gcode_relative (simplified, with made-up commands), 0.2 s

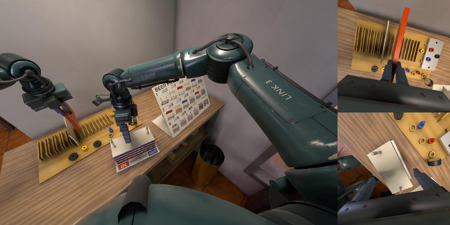R 440 80 139, -7 6 -100, 100 1 -7, 104. L 548 329 188, 24 8 -97, 49 -87 5, 11. Base. Camera 111 -18 503, 73 -16 -67, -21 -98 0

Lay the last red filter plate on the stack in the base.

T1 G91 G1 X7.2 Y2.1 Z11.9 A1.2 B2.2 C-7.6 S103.7
T2 G91 G1 X-7.9 Y-17.9 Z8.0 A-4.8 B-2.0 C-1.1 S6.6
